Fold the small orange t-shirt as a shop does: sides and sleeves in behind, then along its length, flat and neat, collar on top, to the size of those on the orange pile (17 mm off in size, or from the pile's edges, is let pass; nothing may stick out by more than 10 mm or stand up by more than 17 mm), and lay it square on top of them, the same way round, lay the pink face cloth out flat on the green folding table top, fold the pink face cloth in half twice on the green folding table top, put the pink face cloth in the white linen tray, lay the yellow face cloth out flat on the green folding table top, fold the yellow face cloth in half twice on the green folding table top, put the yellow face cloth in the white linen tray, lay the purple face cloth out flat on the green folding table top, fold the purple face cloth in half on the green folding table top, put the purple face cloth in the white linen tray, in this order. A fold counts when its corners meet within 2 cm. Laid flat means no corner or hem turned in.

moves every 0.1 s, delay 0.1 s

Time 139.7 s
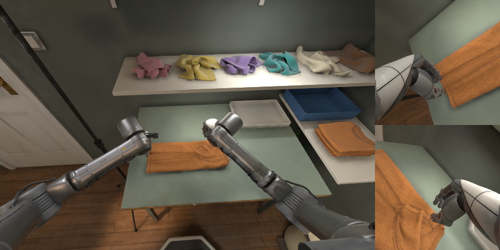C550 R526672374501600498461503592024t515531634i525570635m506571635r489571632e584635280 L450673353503595469509469405022t515468634i524430635m507430635r489430631e392623277

L499498499
hold
hold
hold
R495499498500498500500t500498500i500502500m500501500r500502500 L500499497501503500500t500503500i500498500m500498500r500497500
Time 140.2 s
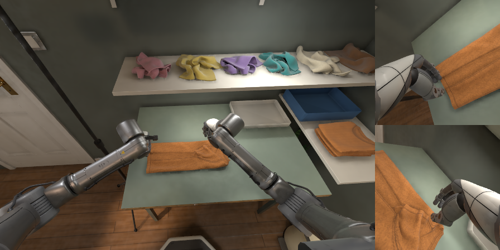C550 R527671373500600500460500592024t515531634i525570635m506571635r489571632e586635278 L450673353502597474509474404022t515468634i524430635m507430635r489430631e391624275

R488499497500496500500 L500499496502507500500
R482500496500493500500m500501500 L500499495503510500500
R477501496500491500500 L500500494504513499500
R476501496500491501500 L500500494504514499500
R476501496500491501500 L500500494503514499500
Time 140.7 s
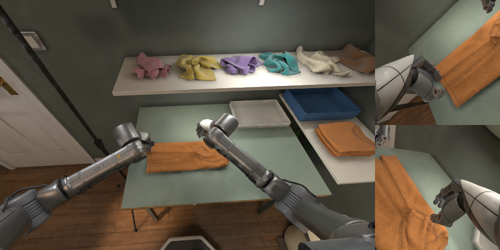C550 R518671372501600500450500586027t515529634i525572635m506572635r489573632e583635281 L449673351499598479492479403026t515471634i524428635m507428635r489427631e387622273

R476501496500491500500 L500500495503513499500
R476501497500491500500 L500500495503513499500
R476501497500491501500 L500501494503513499500
R476501497500491501500 L500501494503513499500
R476502496500491500500 L500501494503513499500e488489500
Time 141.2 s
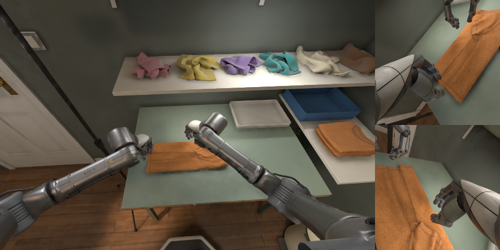C550 R505673371500600500435500576027t515529634i525572635m506572635r489573632e579634286 L449674349495599485467485407026t515471634i524428635m507428635r489427631e381619270

R476501497500491500500 L500501494502513499500e488489501
R476502497500491500500 L500501495502513499500
R475502498500491501500 L500500496502513499500
R476503497500491501500 L500500495502513498500
R476501498500491501500 L500501495501513498500
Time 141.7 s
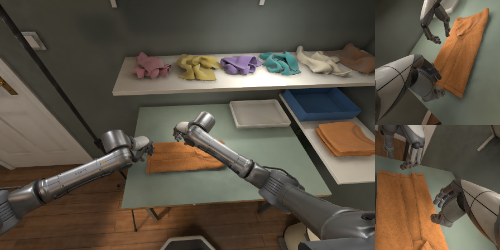C550 R491674370500600500423501564027t515529634i525572635m506572635r489573632e572631292 L449674347494599491444489418026t515471634i524428635m507428635r489427631e376614270

R476501497500491500500 L500501495501512498500
R476502498500491500500 L500502495501512498500
R476503498500491501500 L501502495501513499500
R476503498501491501500 L500502496501513499500
R476502499501491500500 L500503496501513498500
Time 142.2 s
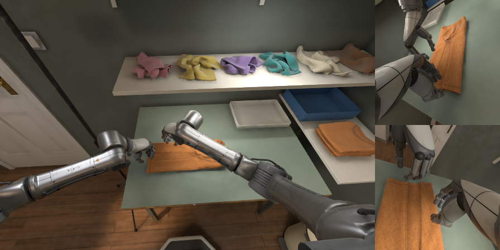C550 R478676369500600499414501551027t515529634i525572635m506572635r489573632e565628298 L449676345494600495427492432026t515471634i524428635m507428635r489427631e371608271

R475503499500491500500 L501503496501513498500
R475503500500491501500 L500503496501513498500
R475503500500491501500 L500504496501513498500
R475503500500491501500 L501504496501513499500
R476504500500490500500 L500504496501513499500
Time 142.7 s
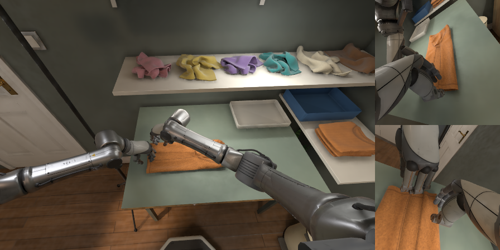C550 R462678369500600500406500533027t515529634i525572635m506572635r489573632e554623304 L449678343497600499411497454026t515471634i524428635m507428635r489427631e368601275

R475504500501490500500 L500504496500514498500
R475504501501491501500 L501505496500514498500
R478503501500492501500 L501505497500512499500
R482503500500493500500 L501504497500510499500
R485502500500494500500 L501502497500509499500
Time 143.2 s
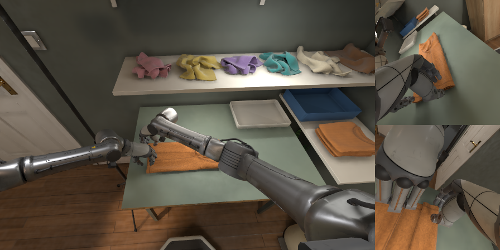C550 R450681370500600500402500518027t515529634i525572635m506572635r489573632e539615310 L449681342499600500403499476026t515471634i524428635m507428635r489427631e369595281

R489501500500496500500e481484506 L501501498500506500500
R495499499501498500500e490489505 L501500498500503500500
hold
R502498498500500501500
hold
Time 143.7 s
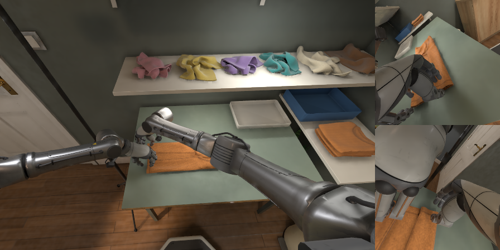C550 R445683370501600500401501511027t515529634i525572635m506572635r489573632e532610312 L449683341500600501401501485026t515471634i524428635m507428635r489427631e369594283

hold
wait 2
R502498499
hold
R502498498
R502498498
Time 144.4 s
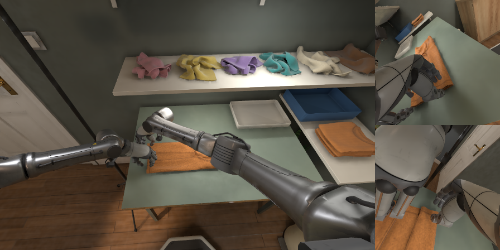C550 R445683370500600500401500511027t515529634i525572635m506572635r489573632e532610312 L449683341500600500401500485026t515471634i524428635m507428635r489427631e369594283

hold
hold
R501501499500498499500 L502502499500501498500
R501504499500497497500e488489505 L502505500500501496500
R501508499500497497500e485487505 L501508499501501495500
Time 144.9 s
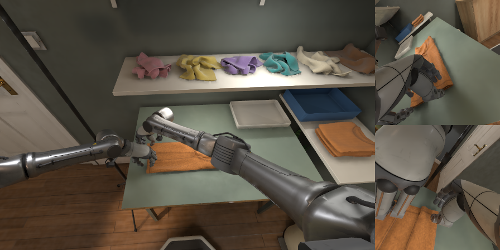C550 R445683370501600500401501510027t515529634i525572635m506572635r489573632e532610312 L449683341502600500401502486026t515471634i524428635m507428635r489427631e369594283

R502510500500497497500e481486503 L501510499501501494500
R502510499500498497500e479487500 L501510499501501495500
R502509498500499498500e480490499 L501510499501500496500
R502507498500500498500e484491498 L501508499
R501503498e487493499 L501504499500500499500
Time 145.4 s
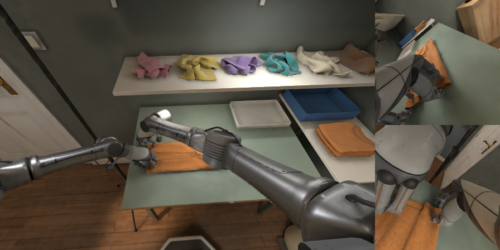C550 R446689371506600499400506506027t515529634i525572635m506572635r489573632e524604313 L450689342511599502401511487026t515471634i524428635m507428635r489427631e371598281

L501502499
hold
hold
R503500498t500503500i500498500m500497500r500496500 L502502499t501497500i500503500m500503500r500504500
R504499498t501504500i500496500m500495500r500494500 L503501499t501495500i500504500m500504500r500505500
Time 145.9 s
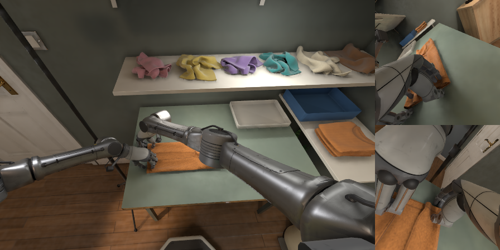C550 R445690371507600500400507506027t515529634i525572635m506572635r489573632e522603314 L449690342512599502402512487026t515471634i524428635m507428635r489427631e371599282

R505499498r500494500e504498504 L504501499i500504500m500504500r500505500
R506499498t501504500i500495500m500495500r500494500e505496505 L505501499i500504500m500505500r500505500
R506499498i500496500m500495500r500494500e503497503 L506502499t501493500i500504500m500505500r500505500
Rt500503500i500495500m500495500r500494500e502498502 L506502499i500505500m500505500r500505500
R503499498t500503501i500495500m500495500r500494500 Lt501492499i500504500m500505500r500505500
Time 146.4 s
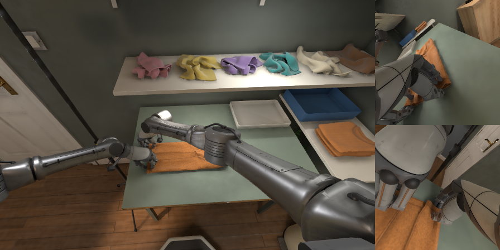C550 R447690371507600500400507506015t516534634i525566635m506564635r489563632e525602316 L451690342512599502402512487020t515471635i524435635m507436635r489436631e372599282

R503499498i500495500m500495500r500494500 L503502499t502489499i500505500m500505500r500505500
Rt501504500i500495500m500495500r500494500 Li500505500m500505500r500506500
Rt501506500i500495500m500494500r500494499 Lt502489499i500505500m500505500r500506500
Rt501506500i500494500m500494500r500495499 Lt502491499i500506500m500505500r500506500
Rt501507500i500494500m500493499 Lt501492500i500506500m500506500r500505500
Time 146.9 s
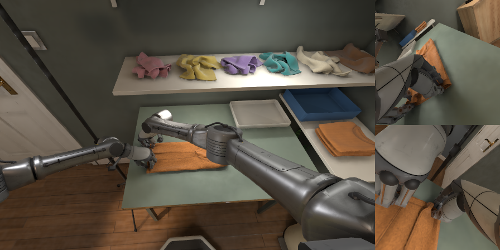C550 R447690371508600500400508506004t516538635i525559636m507557636r489553631e527602317 L451689342512599502402512487005t516464635i525441636m507443636r489445632e372599282

Rt500502499i500493499 Lt501493500i500507499m500506500
Rt501508498i499496499m500496498 Lt501492499
Rt502516495i498493497m499494497 Lt501490497i499505498m499504498
Rt503522493i497491496m499492496 Lt502483495i498508497m499506497
Rt503524492i498491496m499491496 Lt503477492i497512495m499508496
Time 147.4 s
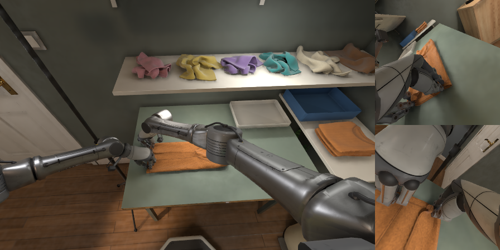C550 R447689371508600500400508506000t516538636i525553635m507556637r489551631e527602317 L451689342513599502402513487000t517460636i525446636m507446637r489449632e372599282

Rt503524492 Lt503478492
Rt503524492 Lt502479492
R502499498501500501500t503524492 L500501498t502479492e501498503
R502496498502500502500t503524492i498491497 L500498498501500502500t502479492
R503492498503500504500t503524492 L502494498502500503500t502479492
R505487498505500505500t503524492m499490495 L503489497502500504500t502479492
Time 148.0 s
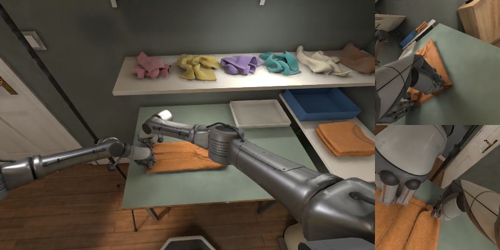C550 R447689371507600500400507506000t516538636i525552635m507556638r489551631e529603317 L451689342512599502402513487000t517457635i527447635m507445637r489449632e371598283

R506485498505500506500t503524492 L505486497503500505500t502480492m499508496
R507485497505499506500t503523492 L506486498504500505500t502480492
R507485497506499505500t503523492 L506486499504500505500t502480492
R507486497506500505500t503523492m500489495 L506486499505499506500t502480492
R506488498505500504500t503523492 L507487498505499506500t502480492
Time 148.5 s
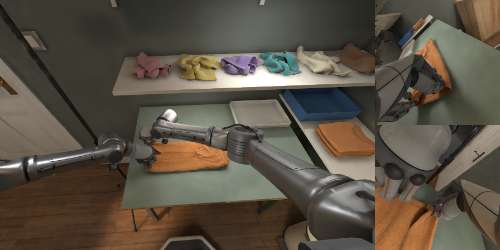C550 R449682371497599511400496505000t517540636i526554636m506556638r489551631e545607318 L453682342503600508401504488000t517457635i527447635m507447636r489449632e369595282

R505491499504499503500t503523492 L506490498504499504500t502480492
R504493499502499502500t503524492 L504493499502500503500t502480492e502499503
R503497499501500501500t503524492 Lt502480492e502497505
Rt503524492 Lt502480492
Rt503524491i496488495 Lt502480492
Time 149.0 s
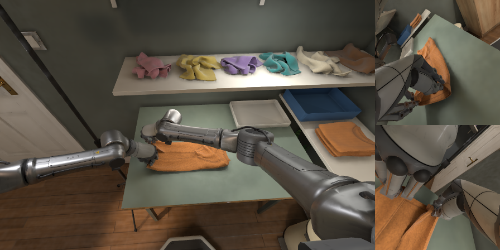C550 R451678371492598517400491504000t517540636i526554636m507556638r489551631e552608318 L454678342496599514401498487000t517457635i527447635m507447636r489449632e369596282

Rt503524491 Lt502480492
Rt503524491 Lt502480492
Rt503524491 Lt502480492
Rt503524491 L502500498t502480492
Rt503524491 Lt502480492
Rt503524491 Lt502480492
Rt503524491 Lt502480492
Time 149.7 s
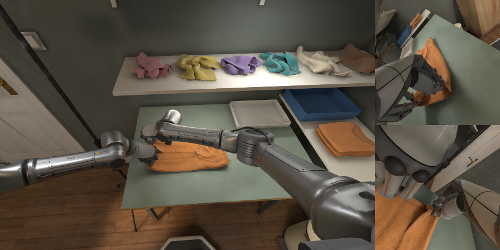C550 R451678371492598517400491505000t517540636i526555636m507556638r489551631e552609318 L455679342496599514401498487000t517457635i527447635m507447636r489449632e369596281

Rt503524491 Lt502480492
Rt503524491 Lt502480492
R503495499501500501500t503524491 L503496499501500501500t502480492
R506491499502499502500t503524491 L506491498502499502500t502480492
R510487499503499504500t503524491 L510486498503499504500t502480492
R513484499504499505500t503524491 L512484499504499505500t502480492
R515483499504498505500t503524491 L513483499504499505500t502480493
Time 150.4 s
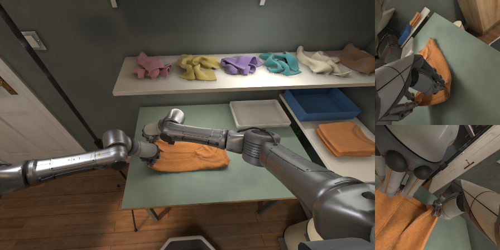C550 R454674371488597520401487503000t517540636i526555636m507556638r489551631e557609318 L457674342492598517401494486000t517457635i527447635m507447636r489449632e370597281

R515484499504498505500t503524491 L514484499503499505500t502480493
R515486499504498505500t503524491 L514485499503499506500t502480492
R515487500504498505500t503524491 L515486499503499505500t502480492
R516487500503498505500t503524491 L516487499503499505500t502480492
R517488499502498505500t503524491 L516488499503499505500t502480492
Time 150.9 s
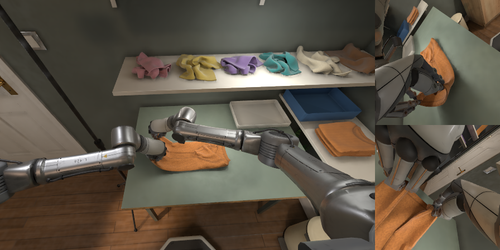C550 R461666372478594527402478498000t517540636i526555636m507557638r489551631e570610316 L464666342482596522402486483000t517457635i527447635m507447636r489449632e374600284

R518489500502498504500t503524491e521490503 L517489499503499505500t502480492
R519489500503498504500t503524491 L518489499503499504500t502480492
R519489500503498504500t503524491 L519489500502499504500t502480492
R520490500502498504500t503524491 L519490499502499505500t502480492
R520491500501498504500t503524491 L520491499502499505500t502480492
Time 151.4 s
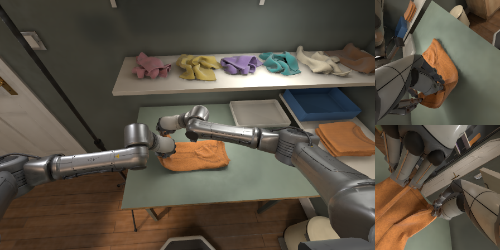C550 R470660372470590531405470493000t517541636i526555636m507557638r489551631e582606316 L473660342474593526404479480000t517457635i527447635m507447636r489449632e381603290

R520493500501498504500t503524491 L520492500502499504500t502480492
R520494500501498504500t503524491 L520494500501499504500t502480492
R520495500500498504500t503524491 L520495500500499504500t502480493
R520496500500498503500t503524491 L520497500500499504500t502480493
R520497500500498503500t503524491 L520497500500499504500t502480492
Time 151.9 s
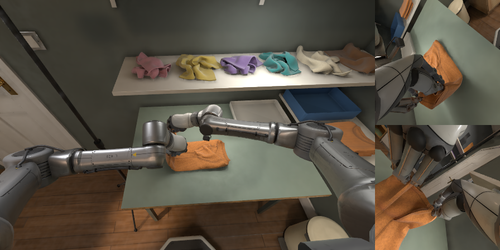C550 R481657373462587532407463490000t517541636i526555636m507557638r489551631e593599316 L483657343466590527407471478000t517457635i527447635m507447636r489449632e393605298

R520497500499498503500t503524491 L520497500500498504500t502480492
R520497500499498503500t503524491 L521497500500498504500t502480492
R520497500499497503500t503524491 L521497500500499504500t502480492
R520498499499497503500t503524491 L521498500500499504500t502480492
R519498499499498503500t503524491 L521498500500499503500t502480492
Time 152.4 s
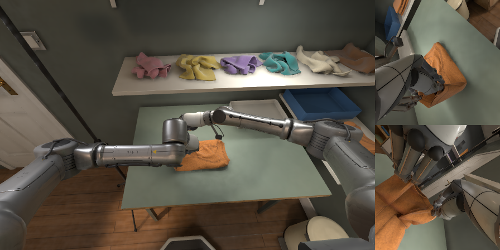C550 R492656374456585529410458486000t517541636i526555636m507557638r489551631e601596314 L494656343458587526410464475000t517457635i527447635m507447636r489449632e406606305

R519498500499499502500t503524491 L520498500500499503500t502480492
R519499501498499502500t503524491 L519499500500500503500t502480492
R519501501498499502500t503524491 L519501500500500503500t502480492
R518503500498499502500t503524491e504506492 L519502500499499503500t502480492
R518504500498499502500t503524491e503505493 L518504500499499503500t502480492
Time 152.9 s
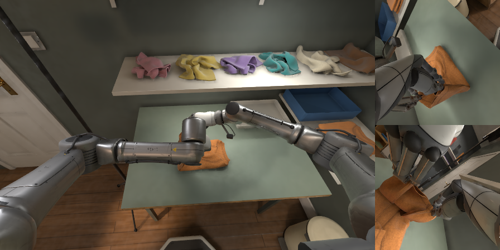C550 R503656374451583526413453485000t517541636i526555636m507557638r489551631e606600307 L505656344452584524413458474000t517457635i527447635m507447636r489449632e420606310

R518506500498499502500t503524491 L518506501499499502500t502480492
R518506501498500502500t503524491 L518506501499499502500t502480492
R517507501497500502500t503524491 L518507501499500502500t502480492
R517509500497499501500t503524491 L518508500499500502500t502480492
R515509500497499501500t503524491 L516508500499499501500t502480492
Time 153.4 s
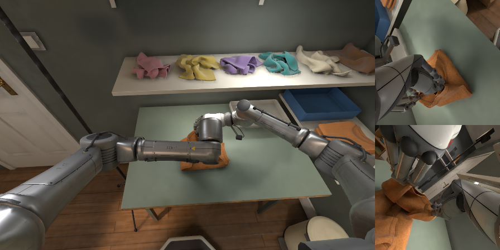C550 R513660375447582522415449487000t517541636i526555636m507557638r489551631e608604302 L515660345447582521416453474000t517457635i527447635m507447636r489449632e433606312

R514508500t503524491 L513508500499499501500t502480492
R510506500498500501500t503524491 L510506500499500501500t502480492
R507505500t503523491 L508504500t502480492
R504502499t503523491 L504502499t502480492
R501500499t503524491 Lt502480492
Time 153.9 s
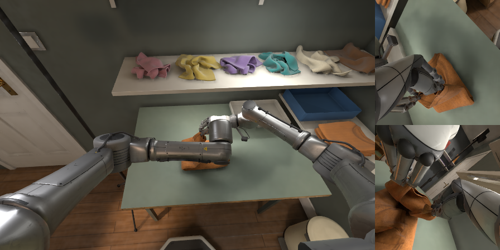C550 R519664375445582519416447488000t517541636i526555636m507557638r489551631e607607301 L521664345445582519417450474000t517457635i527447635m507447636r489449632e442607312

Rt503524492 Lt502480492
Rt503524492 Lt502480492
Rt503524491 Lt502480492
Rt503523491 Lt502480492
Rt503523491 Lt502480492
R498499499t503523491 L497499500t502480492
R497499499t503524492 Lt502480492
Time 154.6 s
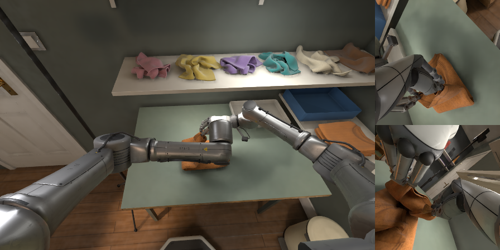C550 R519664375446582519416447488000t517541636i526555636m507557638r489551631e607607300 L522664345446582519417451474000t517457635i527447635m507447636r489449632e443607312

Rt503524492 Lt502480492
Rt503524492 Lt502480492
Rt503523491 Lt502480492
Rt503523491 Lt502480492
Rt503523491 Lt502480492
Rt503523492 Lt502480492
Rt503523492 Lt502480492
Rt503523492e490516493 Lt502480492
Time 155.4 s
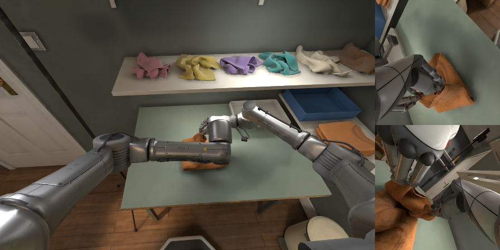C550 R519664376446582519416447488000t517541636i526555636m507557638r489551631e607607301 L521664345446582519417451474000t517457635i527447635m507447636r489449632e442607312

R499498499500499500500t503524491e480531485 Lt502480492
Rt503524491e474535483 Lt502480492
Rt503523491e470533483 Lt502480492
Rt503523491e465531485 Lt502480492
Rt503523492e461528487 Lt502480492
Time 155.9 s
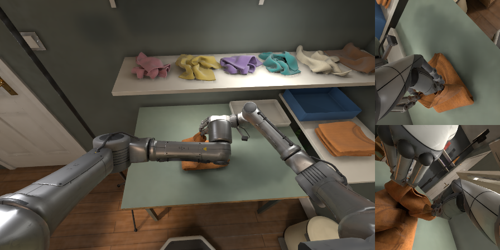C550 R519664376445582518416447487000t517541636i526555636m507557638r489551631e598621293 L521664346446582519417451474000t517457635i527447635m507447636r489449632e442607312

Rt503524492e457525490 Lt502480492
Rt503524492e454520493 Lt502480492e501496503
Rt503524491e452515496 Lt502480492
Rt503523491e450510500 Lt502480492
Rt503523491e449505503 Lt502480492
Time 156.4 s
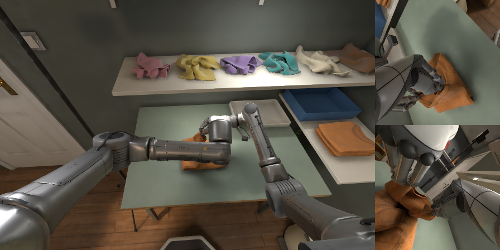C550 R519664376445581519417446487000t517541636i526555636m507557638r489551631e575634287 L521664346446582519417451474000t517457635i527447635m507447636r489449632e442606313

R499500499t503524491e461500506 L501500499499500500500t502480492
R503501500499500500500t503524491e487497507 L505502499499500501500t502480492
R508503500498500501500t503524491e508496507 L509504499499499502500t502480492
R513506500498499501500t503524491e520494507 L513506500498499502500t502480492
R515507500498499502500t503524491e524493509 L515507500497499502500t502480492
